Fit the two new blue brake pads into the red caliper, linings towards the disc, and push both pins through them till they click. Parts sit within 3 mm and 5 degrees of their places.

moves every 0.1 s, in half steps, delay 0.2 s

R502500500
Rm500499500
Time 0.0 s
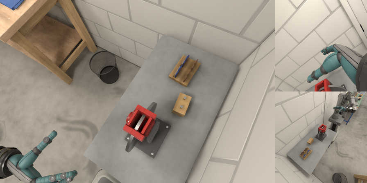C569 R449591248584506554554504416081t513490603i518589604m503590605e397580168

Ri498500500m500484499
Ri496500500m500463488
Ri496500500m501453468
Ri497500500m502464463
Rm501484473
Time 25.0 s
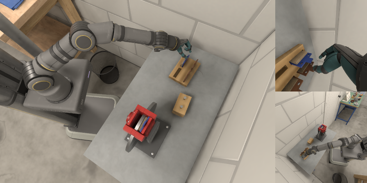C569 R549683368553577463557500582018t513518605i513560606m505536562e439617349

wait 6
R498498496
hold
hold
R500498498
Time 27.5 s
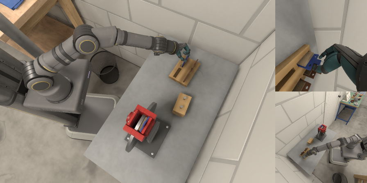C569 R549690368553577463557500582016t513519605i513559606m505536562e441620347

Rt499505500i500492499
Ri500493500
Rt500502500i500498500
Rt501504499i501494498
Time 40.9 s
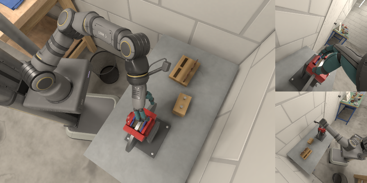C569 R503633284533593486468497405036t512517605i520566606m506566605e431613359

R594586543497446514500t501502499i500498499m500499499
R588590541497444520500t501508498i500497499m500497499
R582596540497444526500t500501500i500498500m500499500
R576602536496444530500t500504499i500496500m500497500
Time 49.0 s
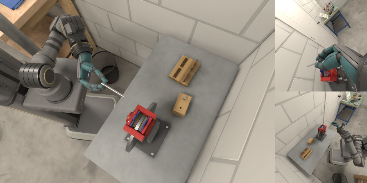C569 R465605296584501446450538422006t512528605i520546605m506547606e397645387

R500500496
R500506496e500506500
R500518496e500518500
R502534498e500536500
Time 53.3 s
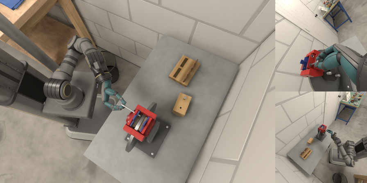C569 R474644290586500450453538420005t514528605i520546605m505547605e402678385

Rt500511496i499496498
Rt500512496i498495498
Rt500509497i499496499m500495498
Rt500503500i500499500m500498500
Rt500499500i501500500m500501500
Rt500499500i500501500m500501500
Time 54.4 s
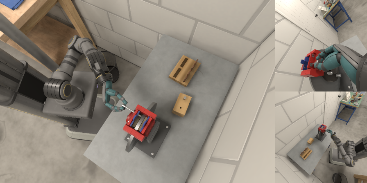C569 R474644290586500450453538420013t513525605i521550605m506551606e403677385

Ri499502500m500502500
R500500498
R492502504
R481504509500502500500t499501500
R475506513
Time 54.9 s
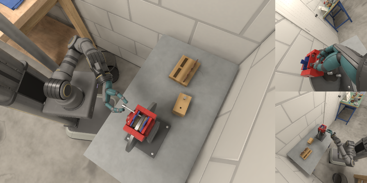C569 R474644290586500450453538420020t513522605i520555605m506555606e402678386

R475506511500504500500
R486504507
R494502502
hold
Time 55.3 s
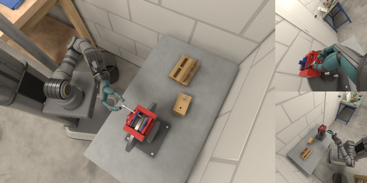C569 R470644292586500449453538420019t512523605i520555605m506555606e400680386

hold
R500500498
hold
hold
R500500498
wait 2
R500500498t500508500i500495500m500494500
hold
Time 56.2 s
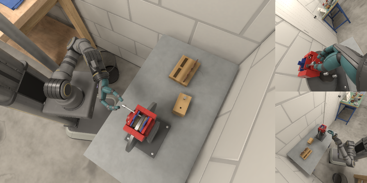C569 R469645293585500448452538421019t512523605i520555605m506555606e399681386

Rt500508500i500494500m500494500
Rt500507499i500494499m500494499
Rt500507499i500494499m500494499
Ri500495500m500494500
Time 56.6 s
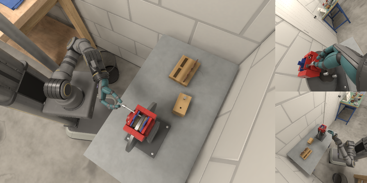C569 R469645293585500448452538421004t512532605i520549605m506548606e399681386

R502500496i500496500m500495500
R506500494t500501500i500498500m500499500
R513498491t501506498i499498499m499497498
R517496489
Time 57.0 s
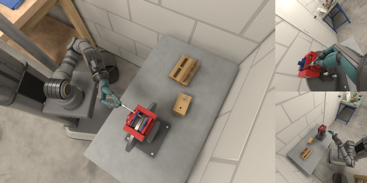C569 R469645292585500448452538421000t512535605i520544605m506543606e399681386

R521496485m500498499
R525498483
R531498482t501505499i500497499m500497499
R535500478t501509497i499495498m499495497
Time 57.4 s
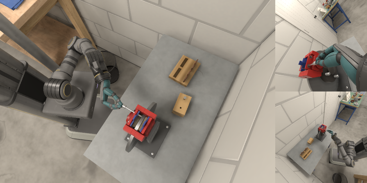C569 R472644291585500448452538421000t512538604i519545605m505544605e402679386

R539500478t501510496m499494497
R541500476
R537500478
R533500480
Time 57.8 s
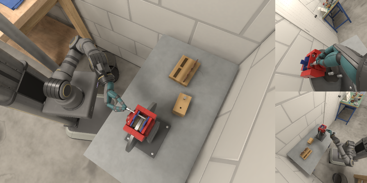C569 R477644288585500448452538421000t513539604i520544605m505544605e406677384

R531500482
R529500482
R525500483
R525500485
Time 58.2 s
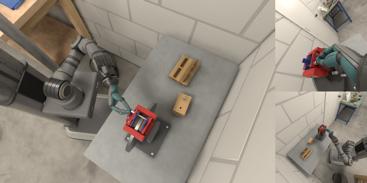C569 R480644286585500448452538421000t513540603i520544605m505544605e409675383

hold
hold
R519500489
R510500493
R498500500
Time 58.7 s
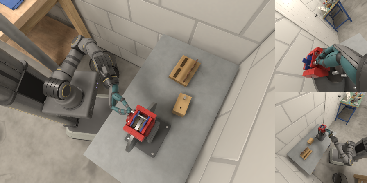C569 R480644286585500448452538421000t513540603i520544605m505544605e409675383

R483500509
R473498515
R469498518i499495498
R477498513
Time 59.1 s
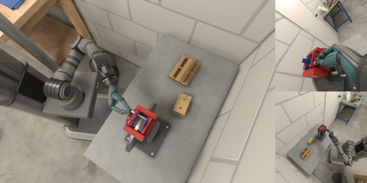C569 R478644287585500448452538421000t513539603i520544605m505543605e407676384

hold
R496500500
hold
hold
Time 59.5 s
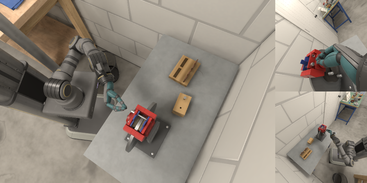C569 R475644289586500448452538421000t513539603i520544605m505543605e404678385

R500490508500498502500t501506498i499497499m500497499
R503480520498496506500t501497500i500503500m501504500
R522474537491490518500t500486501i501511500m501512500
R548474547482484533500t500483501i501513500m500514500
R570478546475476547500i500510500
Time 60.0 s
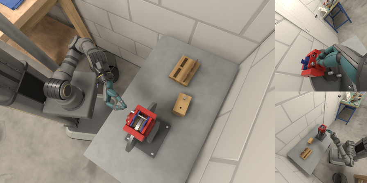C569 R475642291586501449452536420000t513538604i520546605m505545605e403677385

R582484540471468557500m500505500
R586492535471462559500
R588496531473458559500
R591502527475456557500t500499500
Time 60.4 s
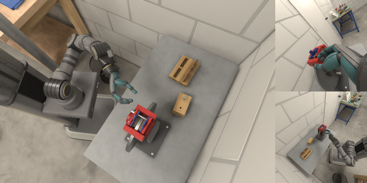C569 R487639300590520461458511410022t513522605i520557605m505557605e404669384

R591504523477452557500
R591510521479450555500
R589514519481446553500
R587520515481444551500
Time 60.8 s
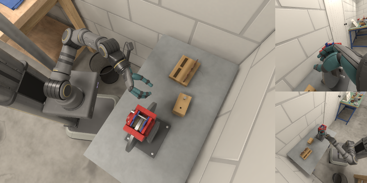C569 R502641305586547480484486402023t513521605i520557605m505558605e405653379

R586524511481442549500
R582530508481440547500
R580534506484438545500
R574538506484438541500e547450400
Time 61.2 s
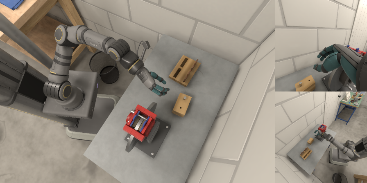C569 R517645309571571499522476406024t513521605i520557605m505558605e410637366

R570540504482436539500e555470401
R562546503480436539500
R556548501480434537500
R548554501480434535500
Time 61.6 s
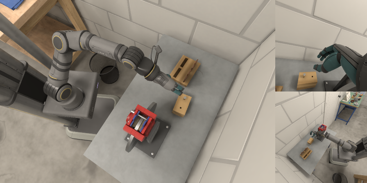C569 R528652310551586511556477421024t513521605i520557605m505558605e416631354

R542558498478434533500
R536562500476434533500
R530564500474434531500
R524568499477440527500
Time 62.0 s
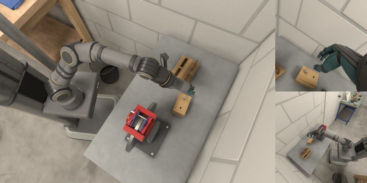C569 R537662311522597513589486457024t513521605i520557605m505558605e430634336

R518570499479446523500
R512564501485464515500
R506550500490478507500
R502530500
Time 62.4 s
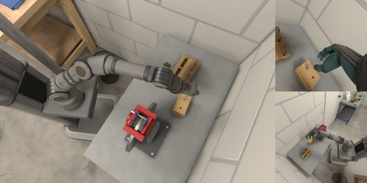C569 R540674311503600503600498492024t513521605i520557605m505558605e439643328

hold
hold
hold
hold
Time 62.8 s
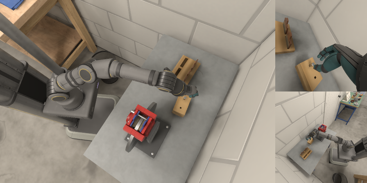C569 R541679311501600500600499498024t513521605i520557605m505558605e439644328

hold
R498500498
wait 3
R500510500500500502500
R500522498
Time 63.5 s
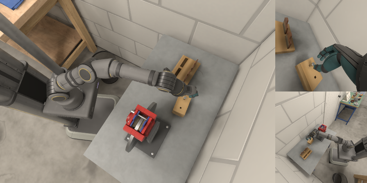C569 R541679311501600500600499498024t513521605i520557605m505558605e439644328

R500536498
R498540498
R498536500
R498528500
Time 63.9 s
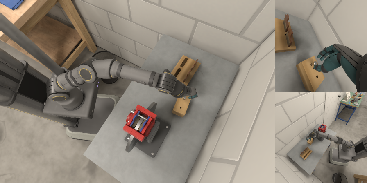C569 R541684311500600500600500498024t513521605i520557605m505558605e439644329

R500516498
hold
hold
hold
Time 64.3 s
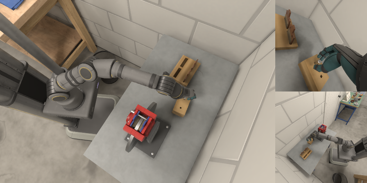C569 R541688311500600500600500498024t513521605i520557605m505558605e439644330

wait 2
Rt500506500i500496500m500495500
hold
Ri500496500
Rt500505500i500496500m500495500
Rt500505500i500496500m500495500
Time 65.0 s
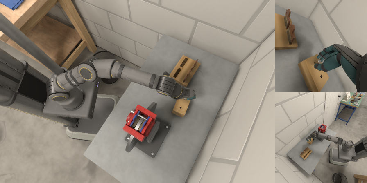C569 R541688311500600500600500498014t513526605i520554605m505553605e439644330

Rt500505500i500496500m500495500
Rt500501500i500495500m500499500
Ri500495500m500500499
Ri500495500
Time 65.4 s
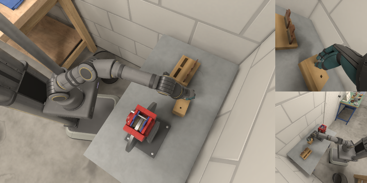C569 R541688311500600500600500498008t513529605i520549605m506550606e439644330

Rt500506498i499500499m500497499
Rt501511497i499499499m500495499
Rt501511497i499498499
R500492500
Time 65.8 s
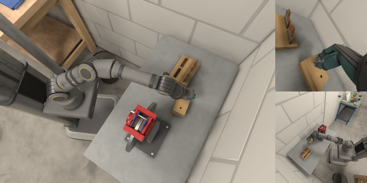C569 R541688311500600500600500498006t513530605i520548605m506550605e439644330

R500480500m499495498
R500462500i499496498
R498446498m499494497
R498430498i499496498
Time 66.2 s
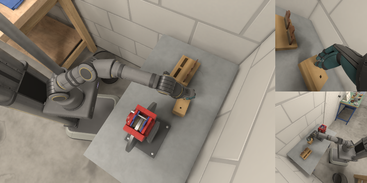C569 R541686311500600500600500498005t513531605i520548606m505550606e439644329

R500416498t500509497
R482416503500500504500m500495498
R447426509498498506500i499496499e469458522
R409444515493494512500t500510497
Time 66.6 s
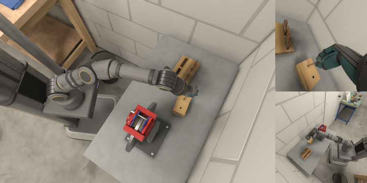C569 R540672311499600500600501498005t513531605i520548605m505549605e440645325

R383464520491486518500i499495499m500494498
R371482517485480523500t500511496i499495498
R367494517481472525500
R365496515475466527500
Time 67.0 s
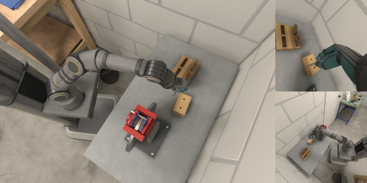C569 R522665314491599495600509504005t513531605i520548605m505549606e427631334

R363496513470458528500
R365496509466450530500e398450490
R369494507464444530500e397456470
R378494503460440530500
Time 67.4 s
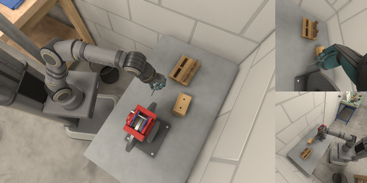C569 R499664316480595475594526524005t513531605i520548605m505550606e409620336

R386494498460438528500
R396492494459438526500
R406490489459438524500
R417484487457438522500
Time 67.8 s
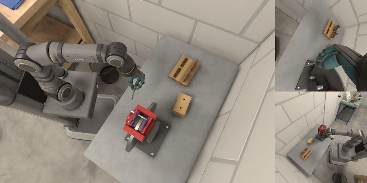C569 R478663315479582447574548546005t513531605i520548605m505550606e392614321

R425480484455438522500
R431478480455438522500
R437476477455438522500
R443476475455438522500
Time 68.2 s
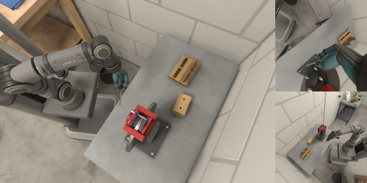C569 R465659312495563423548570554005t513531605i520548605m505550606e385616304

R449474471455438522500
R460472468455440522500e477522451
R468472464455440522500t499510497m500493497e479524451
R474472463455442522500e481526453
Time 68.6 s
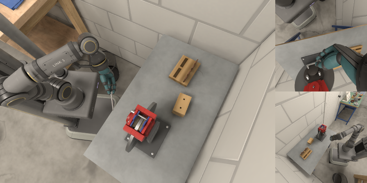C569 R456654307520541411519587545005t513531605i520548605m505550606e379620295

R480474463455442522500
R488474463453442519500
R494476462453442519500
R500476460453442519500
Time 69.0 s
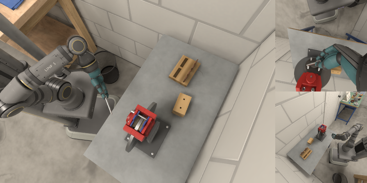C569 R453649301548522415495597522005t513531605i520548605m506549606e375625287

R504478458453442521500e475544453
R512478455453444519500e477548453
R523482451457450518500e478546457
R529488453465460514500e482538469
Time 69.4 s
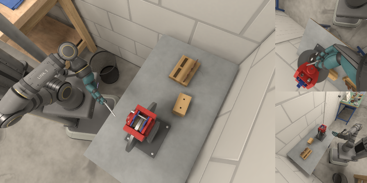C569 R454644294574507433481597489005t513531605i520548605m506549606e371632279

R532496462477474511500
R525502473488486505500
hold
R506502494
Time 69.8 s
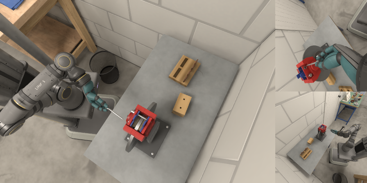C569 R459643287585503447478593469005t513531605i520548605m506549606e368637275

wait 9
R502500500
hold
hold
R506500498500494500500
R508502494498488500500
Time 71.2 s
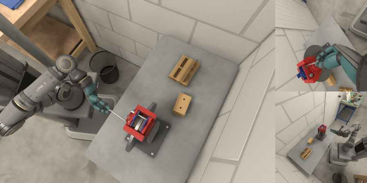C569 R460643287585502447478592469005t513531605i520548605m506549606e368637275

R513502491498488500500
R515502489500492500500
R519500489
R523500487
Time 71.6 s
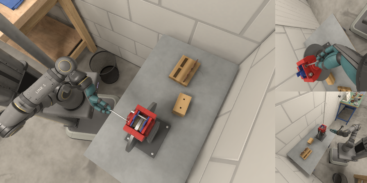C569 R461644286588502452480592467005t513531605i520548605m506549606e367639273

R527500485e514496499
R531500484e516496499
R529500484e514496499
R525500485e510496501
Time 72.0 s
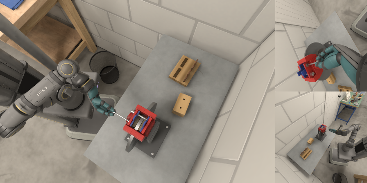C569 R465644284588502453480592467005t513531605i520548605m506549606e368638274

hold
hold
hold
Rt500508497i500497499m500495497
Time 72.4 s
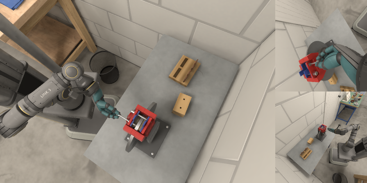C569 R469644282588502453480592467005t513531605i520547605m506549605e371638274

Rt500503499i500499500m500498499
Rt500499500i500501500m500501500
Rt500499500i500502500m500501500
Rt500498500i500502500m500502500
Rt500498500i500503500m500503500
Rt500493500i500506500m500506500
Rt500495500
Rm500502500
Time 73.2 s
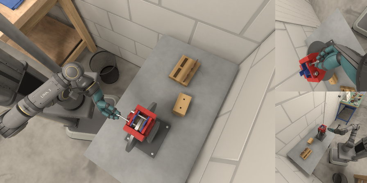C569 R469644282588502453480592467010t513528605i520550605m506552605e371638274

hold
R500500500
R494502506498502498500
R483504511498506498500
R477506515498508498500
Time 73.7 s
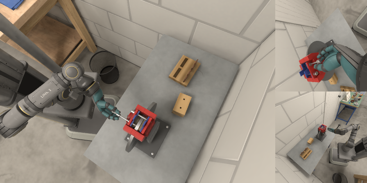C569 R469644282588502453480592467019t513523605i520555605m506556605e370638274

R479506515498510498500
R487504511
R494502506
hold
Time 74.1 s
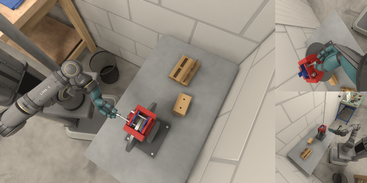C569 R465644284586500449480592467019t513523605i520555605m506556605e369637275

hold
hold
Rt500507500i500496501m500495500
hold
Rt500507500i500495500m500495500
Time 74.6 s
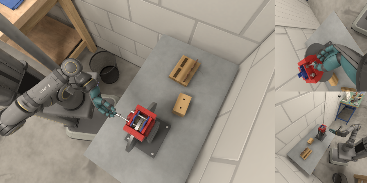C569 R464645285586500448480592467018t513524605i520555605m506555605e369637275

Rt500506500i500493500m500494500
Rt500506500i500493500m500495500
Rt500506500i499493500m500494500
R504500498i499494499m500494499
